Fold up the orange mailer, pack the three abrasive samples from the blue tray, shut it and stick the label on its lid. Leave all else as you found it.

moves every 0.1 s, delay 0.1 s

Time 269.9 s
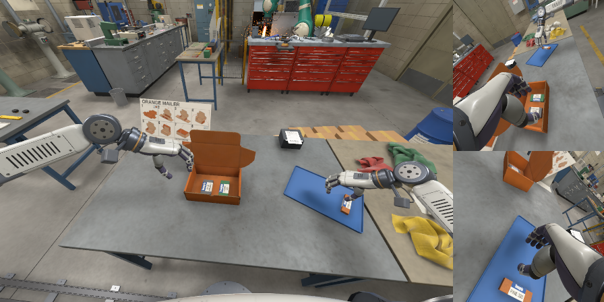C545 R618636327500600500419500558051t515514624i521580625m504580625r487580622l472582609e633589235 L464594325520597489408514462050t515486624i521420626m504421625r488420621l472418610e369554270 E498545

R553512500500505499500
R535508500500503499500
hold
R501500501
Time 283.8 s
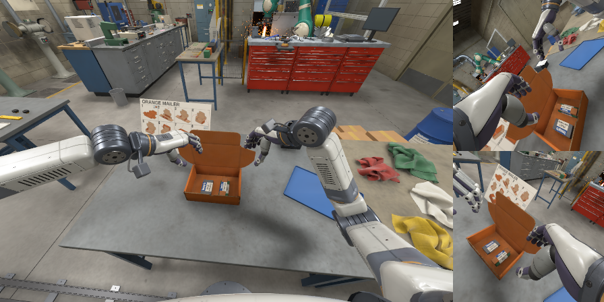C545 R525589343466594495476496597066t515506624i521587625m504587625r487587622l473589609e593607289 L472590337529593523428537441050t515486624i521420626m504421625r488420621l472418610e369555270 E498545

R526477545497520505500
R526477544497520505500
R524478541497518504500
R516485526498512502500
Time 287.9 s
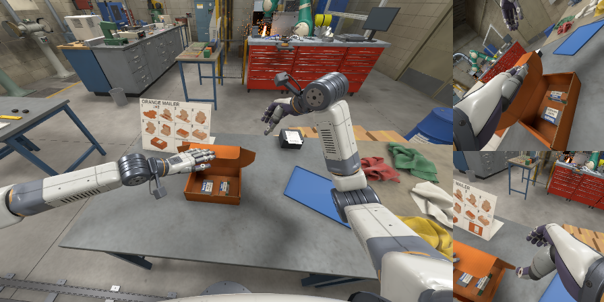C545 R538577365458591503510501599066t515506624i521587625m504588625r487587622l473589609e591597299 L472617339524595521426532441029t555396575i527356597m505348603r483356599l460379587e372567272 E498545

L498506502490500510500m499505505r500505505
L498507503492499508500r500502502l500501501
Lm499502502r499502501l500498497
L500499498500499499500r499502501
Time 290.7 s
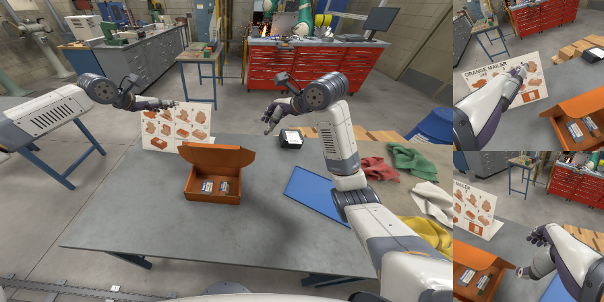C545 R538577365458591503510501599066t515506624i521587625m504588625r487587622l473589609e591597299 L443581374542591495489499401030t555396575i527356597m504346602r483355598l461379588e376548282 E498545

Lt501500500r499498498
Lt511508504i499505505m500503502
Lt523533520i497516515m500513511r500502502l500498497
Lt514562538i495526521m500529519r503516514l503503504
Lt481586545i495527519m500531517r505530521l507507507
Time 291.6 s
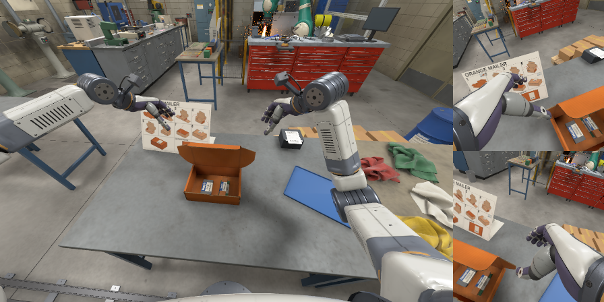C545 R538577365458591503510501599066t515506624i521587625m504588625r487587622l473589609e591597299 L443581374542591495489500401096t529501626i521389622m504387625r487390621l470392599e376548282 E498545

hold
R499503500t500507500i500494500m500494500r500494500l500492501 L501502500t497493501i500506502m499507500r500507500l501505503
R492518499t500513500i500488500m500488500r500488500l500486501 L506514498501500500500t499484501i500512501m499512499r500512500l501509505
R484534498501500500500i500488500m500488500r500488500l500487500 L512528497m500511500
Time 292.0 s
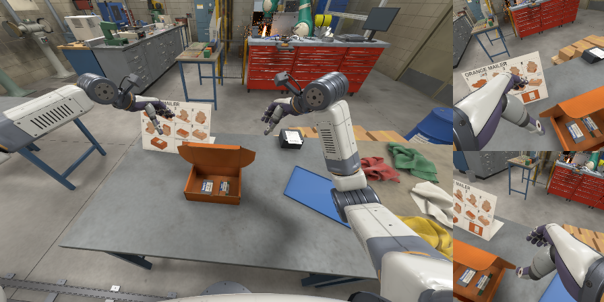C545 R538577365458591503510501599064t515507624i521586625m504587625r487587622l473588609e591597299 L443581374542591495489500401096t516510623i521395624m504395626r488394622l472396603e376548282 E498545

R479544498502500500500t500511500i500488500m500488500r500488500l500490500 L516537496501500500500t499489500i500511500m500512500r500511500l500506503e501510501
R479543498503500500500t500501500i500499500m500499500r500495500l500497500 L516535496501500500500t499489500i500510500m500512501r500511500l500509503e502509502
R486529499t500506499i500497499m500498499r500495500l500497500 L511523497t500488500i500512500m500512500r500511500l500511503e501506501
R494512499t500503500i500497500m500497500 L505510498t500488500i500510500m500512500r500511500l500510502e500502500
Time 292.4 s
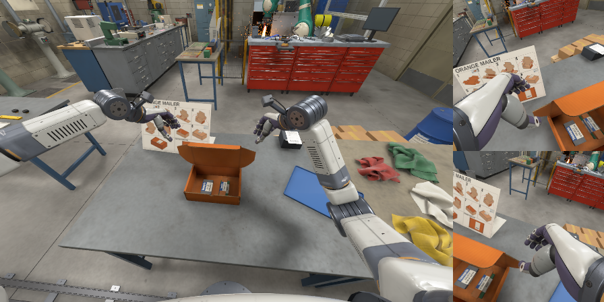C545 R532590365458591505510499599038t515520624i521573626m504573625r487573622l472574609e590606292 L447591373542591496489501401071t515495625i521408626m504408625r488407622l472405607e377552283 E498545

Lt500490500i500511500m500512500r500511500l500513500e500499500
Rt500501500i500499500m501500500 Lt500491500i500512500m500512500r500512500l500511500
Rt501509498i500496499m500498499 Lt500501500i500501500m500501500r500507500
Rt500503500i500498500m500499500 Lt501494499i500504499m500502499r500507500l500505500
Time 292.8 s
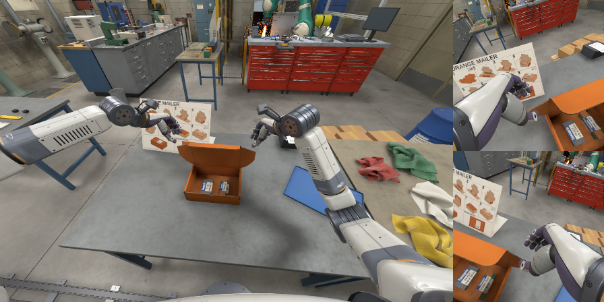C545 R530595365458591506510498599032t515523624i521570625m504571625r487570622l472572609e589608291 L449596373542591497489501401040t515480625i521425626m504426626r488423622l472423609e377552283 E498545

Rt501508499i500495500m500496500 Lt500500499m500502499l500504500
Rt499496501i500502501m500499501 Lt500493499i500507499m500505499
Ri500502500 Lt500501500i500500501m500501500
Lt500499500i500499500
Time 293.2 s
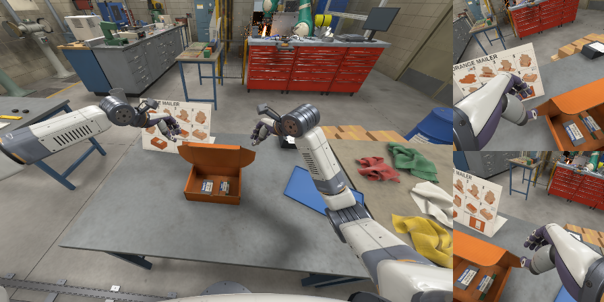C545 R530595365458591506510498599023t516529623i521566625m504568625r487570622l472572609e589608291 L449596373542591497489502401033t515477624i521429625m504429625r488430622l472428609e377552283 E498545

R500502500t500500501i500499500m500499500r500498500l500498500 L501501500t500498501i500503501m500503501r500502500l500502500
R496509500t500506499i500496499m500498499 L505509500t500498500i500503500m500501500
R492518501t500501500i499500500m500499500 L509518500t501492498i500505499m500503499
R489523501i499500500 L511523499t500498499i500502499m500501499
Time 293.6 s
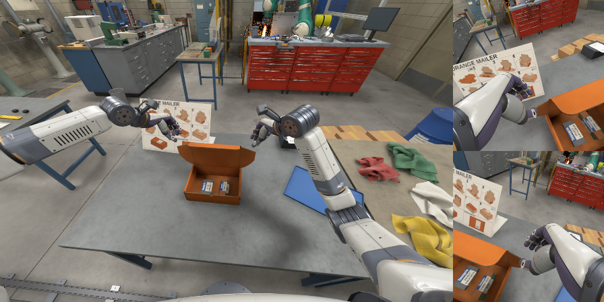C545 R529596365458591506510498599026t515526624i521567625m504568625r487568622l472571609e589608290 L450597373542591497489502401029t515475624i521431626m504431625r488432622l472430609e377553283 E498545

R490523502i500501500 L510522499t500494499i500504499m500503500
R491520501t500499500 L509520499t499503501i500499500m500499500
R492519501i501500500 L509519499t500497500i500502500m500501500
R492517501 L508517500t500504501i500498501m500499501
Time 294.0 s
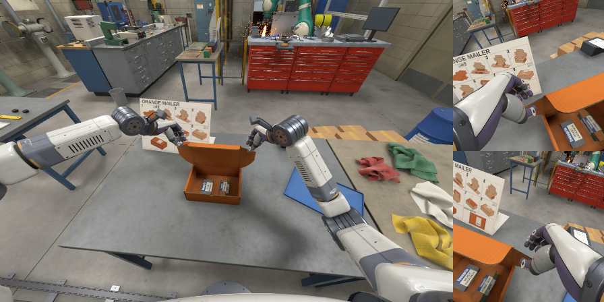C545 R525605365458591506510498599026t515526624i521567625m504568626r487568622l472570609e587612287 L454605372542591497489501401021t515470623i521434625m504432625r488432622l472430609e378556285 E498545

R493516501 L507517500t500497500i500501500m500502500
R495511500 L505511500t500503501i500499501m500501501
Li500499500m500501500
L500500500501500500500
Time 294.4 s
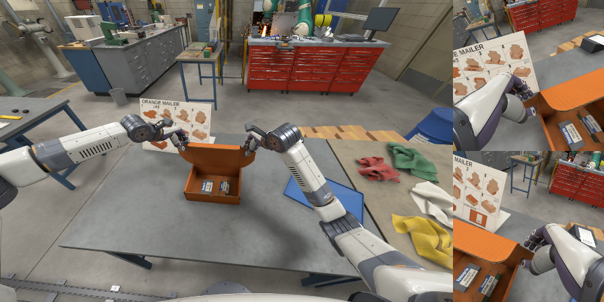C545 R523611365458591506510498599027t515526624i521568625m504568626r487568622l472570609e586614285 L457611372542591497489501401022t515470624i521434625m504433625r488432622l472430609e380559286 E498545

hold
Lt500501500
Rt500504500i500496500m500494500r500495500l500495500 L500500500t500495500i500504500m500505500r500506500l500505500
hold
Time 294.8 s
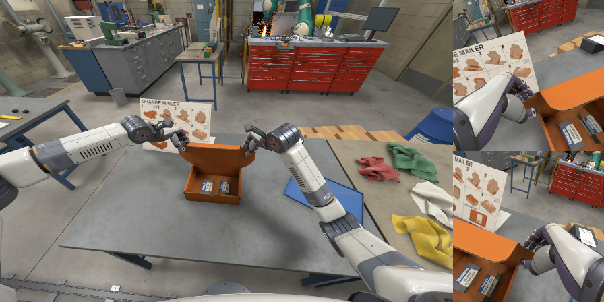C545 R523611365458591506510498599027t515526624i521568625m504568626r487568622l472570609e585614285 L457611372542591498489502401025t515473624i521433625m504433625r488432622l472430609e380559286 E498545

Rt500504500i500496500r500495500l500495500 Li500504500m500505500r500506500l501506500
Rt500504500i500496500m500494499r500495500l500495500 Lt500496500i500505500m500505500r500506500l501506500
Ri500496500m500494500r500495500l500495500 Lt500496500m500505500r500506500l500506500
Rt500503500i500496500r500495500l500495500 Lt500496500i500505500m500505500r500506500l500506500
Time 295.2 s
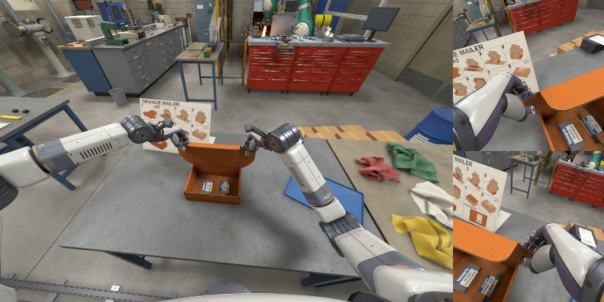C545 R523611365458591506510498599018t515530624i521564625m504562626r487562622l472565609e585614285 L457611372542591498489502401016t515468624i521437625m504438625r488439622l472436609e380559286 E498545

Rt500504500i500496500m500495500r500495500l500495500 Lt500496500i500505500m500505500r500506499l500506500
Rt500504500i500496500m500494500r500495500l500495500 Lt500496500i500505500m500505500r500506499l500506500
Rt500504500i500496500m500494500r500494500l500495500 Lt499495500i500505500m500505500
Rt500504500i500495500m500499500l501495500 Lt499495500i500505500m500504500r500501500
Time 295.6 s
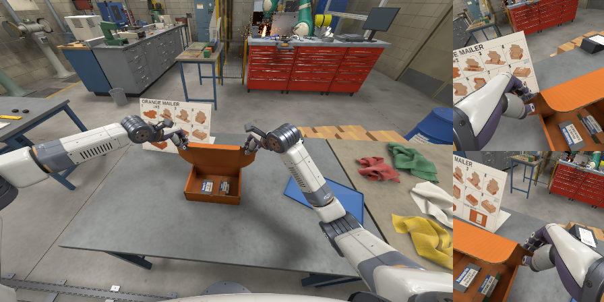C545 R523611365458591506510498599008t515534624i521559625m504556626r487556622l472558609e585614285 L457611372542591498489502401005t516464624i521443625m504444626r487446622l472443610e380559286 E498545

Rt500504500i500495500 Lt500498499i500502499m500501499l500503500
Rt500499500i500495500 Lt501491496i499503498m500502498r500502499
Rt500504499i499499499m500497499r501498499l500496500 Lt502484493i499506497m500504497
Rt501511496i499496498m500494498r501497499 Lt502479491i499508496m501506497r501503499
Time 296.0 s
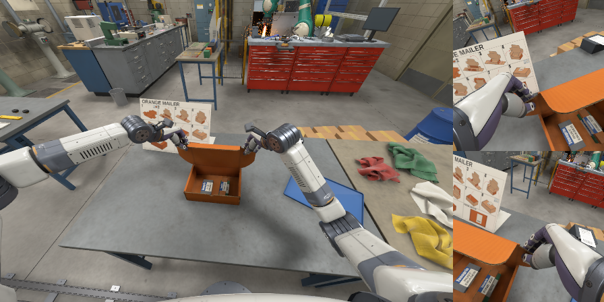C545 R523611365458591506510498599001t515537625i522553626m504554626r487552622l473553609e585614285 L457611372542591497489502401000t515462625i521447625m504447625r487447622l472448610e380559286 E498545

Rt502519493i499492496m501493497 Lt502481493r501503499
Rt502519492i499491496
R500500500i499490496m501493497r500497499
Li500509497
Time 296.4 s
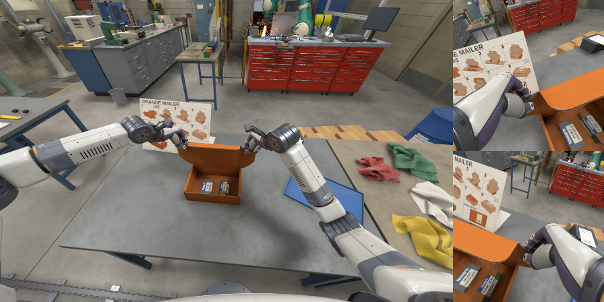C545 R523611365458591506510498599000t516540624i521553625m504552625r488551622l472550609e585614285 L457612372542591497489502401000t516460624i521447624m505447625r488448622l472449610e380559286 E498545

hold
hold
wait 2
R500500499498504500500 L500499499498496500500
R499500498495510501500 L500499498495490500500
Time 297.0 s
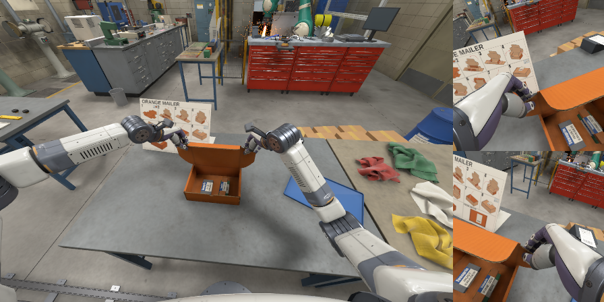C545 R523611365458591506510498599000t516539624i520553625m504552626r487550622l472549609e586614285 L457612372542591498490502401000t516460624i522447625m505447625r488448622l472449610e380559286 E498545

R499500497493515501500 L501499497493485500500
R499499496492517501500 L501499496492483500500
R499499496492518501500 L501499496492482501500e505493507
R498500497492518501500i500492497r501496498 L501499497492482501500t501482493i499507497r500504498l501502499
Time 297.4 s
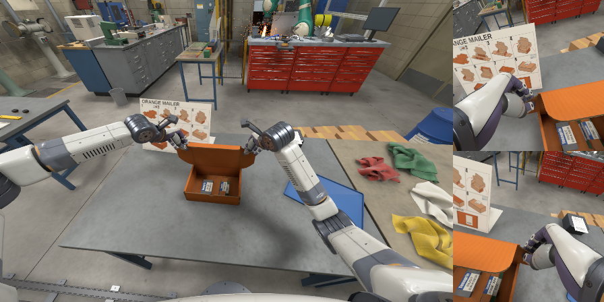C545 R523611364458591506529507595000t515539624i520552625m504552626r487551622l472550609e581615287 L457611371543590498509493401000t516461624i521448625m505447625r488448622l472449610e381559287 E498545

R498500497492518501500 L501500497492482501500
R498500497492517501500 L502500496491483500500
R497500497491517501500 L502500496491483500500
R497500497491518501500e488492511 L502500497491483501500
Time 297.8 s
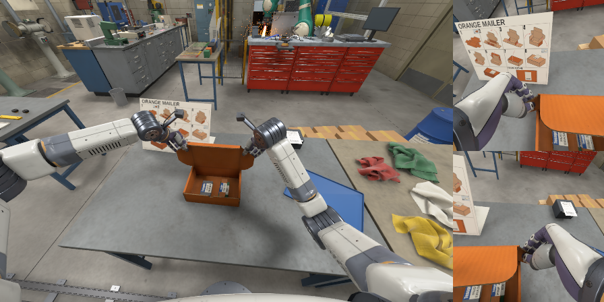C545 R522611363458591506551517585000t515538624i521552625m504552626r487551622l472550609e574615289 L457611370543590498532482407000t515461624i521448625m505447625r487448622l472450609e383557290 E498545

R497500497491518501500e495488513 L502500497492482501500
R497500497492518501500e496488513 L503500497492482501500
R495499498492517502500i499494497r501496498l500499499e511477521 L503500497491483501500
R495499498492517502500e529462528 L503500497491483500500
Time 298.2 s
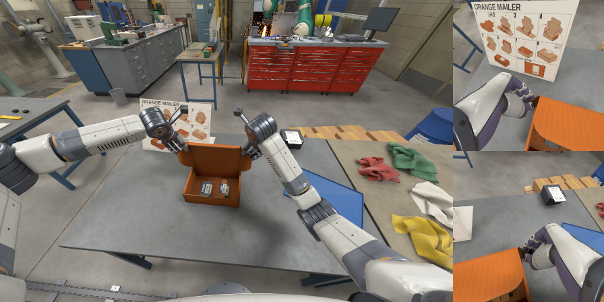C545 R521611362458591506569527567000t515538624i521552625m504552626r487551622l473550609e571612294 L458612369542591499554474420000t515461624i521448624m505447625r487448622l472450609e387556294 E498545

R497500499491517501500e533454530 L504500497491483500500
R499500498491517501500e523456525 L505500497491483500500
R499500498493514501500e513467518 L505500497493486500500
R500500499496508501500 L503500498496493500500
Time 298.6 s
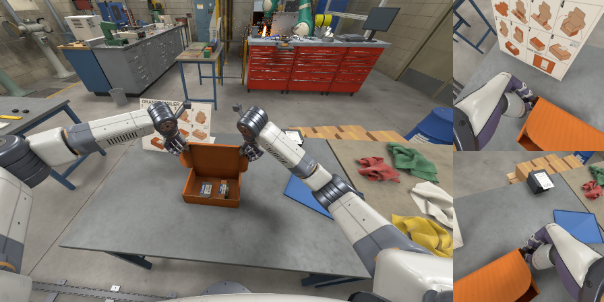C545 R520611362459591506580533549000t515538624i521552624m504552626r487551622l473549608e581596304 L458611368542591498569467436000t515461624i521448625m505447625r487448622l473450609e391555298 E498545

hold
hold
L501500500499500500500
hold
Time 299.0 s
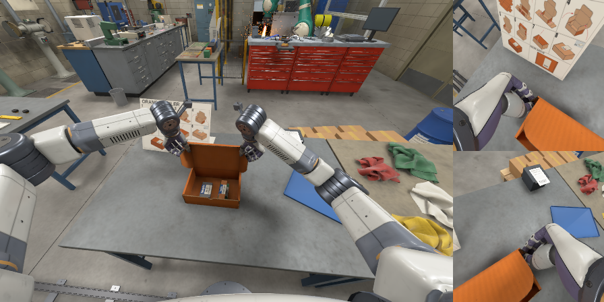C545 R520611361459591506583535542000t515538624i521552624m504552626r487551622l473549608e582592306 L459611368542591498573465441000t515461624i521448624m505447625r487448622l473451609e393554299 E498545

Li499506497r501505498
R500500500500499501500t502515495i500496499m500494497r500497499 L501500499500501500500t502486495i499504498m500505498r501504498
R500500501502494500500t500505499i500499500m500498499r500499500e511493500 L500500500502506500500t501495498i500502499m500502499r500501499
R501500501505488499500t500499500i500501500m500501500r500501500l500501500e520488499 L499500501505512499500t500501500i501499500m500499500r500499500l500499500
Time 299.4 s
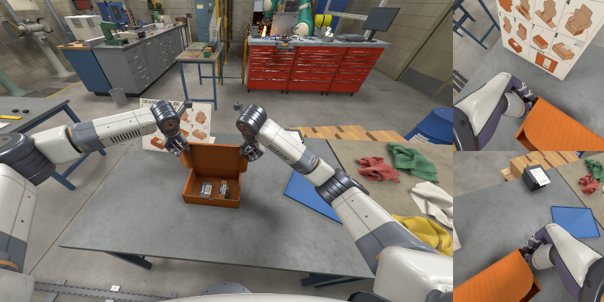C545 R520611361458591506583535544000t515538624i521552625m504552626r487551622l473549608e582592306 L459611368542591498572465440000t515461624i521447624m505447625r487448622l473451609e393554299 E498545

R502500501507485499500t500497500i500503500m500503500r500504500l500504500 L498501502507516499500t500503500i501497500m500497500r500496500l500496500
R502500501508483499500t500495500i500505500m500505500r500503499l499505500 L499500502508517499500t500505500i500495500m500495500r500495500l499495500
R502500502508483499500t501483499i500518500m500523501r499518500l499519501 L498500503508517500500t500517500i500482501m500484500r499483501l499479501
R504499502507484499500t501472500i500524501m501525500r500531499l501530501 L497498503508516500500t501532499i500475501m500475500r501473500l500467500
